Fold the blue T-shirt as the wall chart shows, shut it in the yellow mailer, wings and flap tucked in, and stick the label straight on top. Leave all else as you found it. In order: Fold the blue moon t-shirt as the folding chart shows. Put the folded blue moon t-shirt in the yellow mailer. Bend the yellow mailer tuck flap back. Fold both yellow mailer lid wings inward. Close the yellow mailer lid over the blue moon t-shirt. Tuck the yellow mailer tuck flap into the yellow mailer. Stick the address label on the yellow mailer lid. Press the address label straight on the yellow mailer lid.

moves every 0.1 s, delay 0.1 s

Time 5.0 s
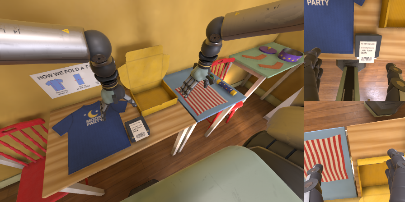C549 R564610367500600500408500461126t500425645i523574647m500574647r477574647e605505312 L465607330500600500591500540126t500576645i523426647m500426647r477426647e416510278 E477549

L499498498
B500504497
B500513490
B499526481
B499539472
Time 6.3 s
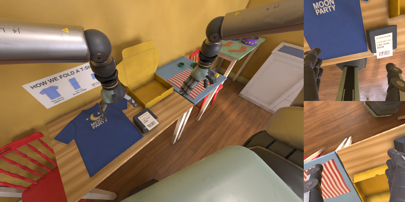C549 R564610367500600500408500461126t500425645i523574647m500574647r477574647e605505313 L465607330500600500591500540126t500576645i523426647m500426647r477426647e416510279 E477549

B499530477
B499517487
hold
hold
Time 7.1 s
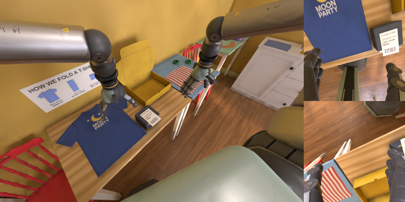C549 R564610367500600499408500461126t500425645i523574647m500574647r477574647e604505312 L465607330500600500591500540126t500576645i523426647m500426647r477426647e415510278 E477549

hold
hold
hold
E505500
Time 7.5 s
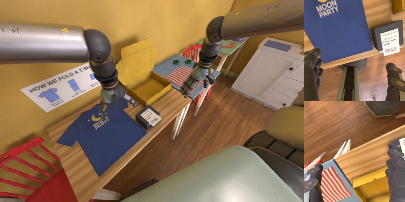C549 R564610367500600500408500461126t500425645i523574647m500574647r477574647e605505313 L465607330500600500591500540126t500576645i523426647m500426647r477426647e416510278 E477549

E526502
E558505
E588507
E606509
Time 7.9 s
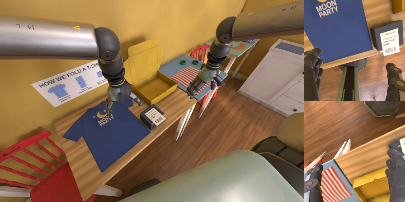C550 R583610358500600500403500474126t500425645i523574647m500574647r477574647e616505297 L480607334500600500596500527126t500576645i523426647m500426647r477426647e424509291 E485549

E602508
E580507
hold
hold
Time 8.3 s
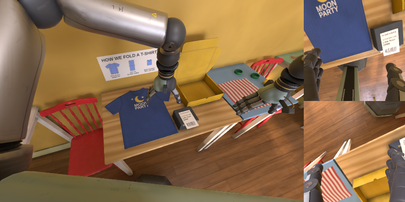C551 R625609320500600500401500512126t500425645i523574647m500574647r477574647e633504252 L521606337500600500599500489126t500576645i523426647m500426647r477426647e452509317 E507551

hold
hold
hold
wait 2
L494499501t500497500i500503500m500503500r500503500
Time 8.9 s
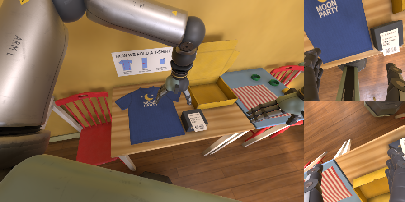C552 R631609311500600500402500520126t500425645i523574647m500574647r477574647e634504242 L528606335500600500598500482126t500576645i523426647m500426647r477426647e459509321 E511552

L489500504500499500500t500494500i500506500m500506500r500506500
L483501507500498500500t500491500i500509500m500509500r500509500
L478502509500498500500t500489500i500510500m500510500r500510500
L473503512500497500500t500490500i500511500m500511500r500511500
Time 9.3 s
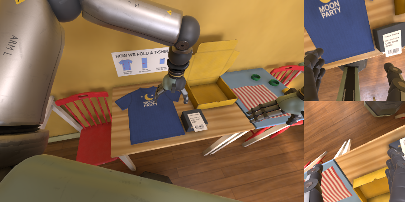C552 R631609311500600500402500520126t500425645i523574647m500574647r477574647e634504242 L524606337500600500599500483120t500570645i523432647m500432647r477432647e455509321 E511552

L468504515500496500500t500492500i500511500m500511500r500511500
L462506518500496500500t500494500i500511500m500511500r500511500
L458509520500495500500t500494500i500511500m500511500r500511500
L457511521500495500500t500494500i500511500m500511500r500511500
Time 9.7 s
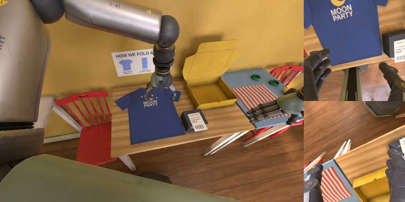C552 R631609311500600500402500519126t500425645i523574647m500574647r477574647e634504242 L511608344500600500599500489097t500560646i523445647m500445647r477445647e444510322 E511552

L458513521500495500500t500493500i500511500m500511500r500511500
L459514521500495500500t500492499i500511500m500511500r500511500
L459515521501495500500t500491499i500512500m500512500r500512500e477508499
L460516521501495500500t500490500i500511500m500511500r500511500
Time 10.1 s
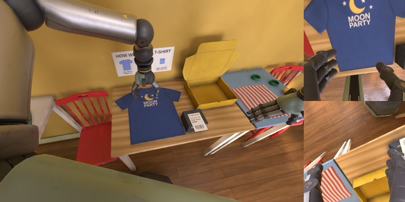C552 R632609311500600500402500520126t500425645i523574647m500574647r477574647e635504242 L493614353500600499600500496077t500553646i523458647m500458647r477458647e430514322 E511552

L461516522500495500500t500490500i500505500m500505500r500505500
L462518522500495500500t500490500i500504500m500504500r500504500e482518502
L464519521501495500500t500490500e481522502
L464523520501494500500t500490500
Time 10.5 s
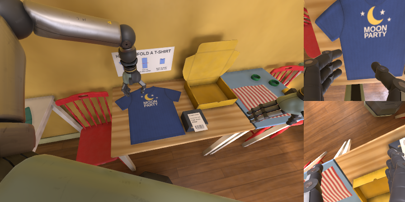C552 R632609311500600500402500520126t500425645i523574647m500574647r477574647e635504242 L476622363500600499600500504058t500543645i523467647m500467647r477467647e421520322 E511552

L465525521500494500500t500493499i500505499m500505499r500505499e488524503
L467527520500495500500t500499500i500501500m500501500r500501500e491527504
R499499499 L469528519501496500500t500498500e494525504
L473527517501496500500t500498500e496522503
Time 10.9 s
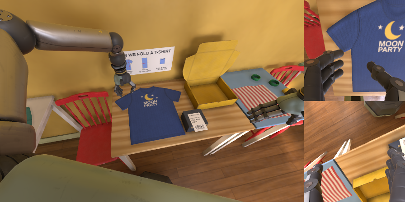C552 R632609311500600500402500520126t500425645i523574647m500574647r477574647e635504242 L460633372500600499599500513046t500535645i523470646m500470646r477470646e414530323 E511552

L477524515501496500500i500499500m500499500r500499500e497524503
L482521512501497500500e499522503
L485517509500498500500e503513503
L489512506500498500500e505508503
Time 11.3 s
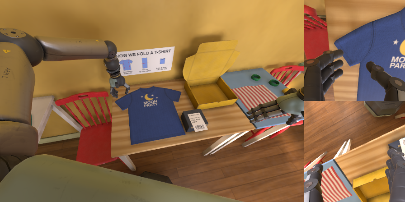C552 R632609311500600500402500519126t500425645i523574647m500574647r477574647e635504242 L450645379500600500598500518046t500533645i523469647m500469647r477469647e412540323 E511552

L493507504e503507502
hold
L499500499
hold
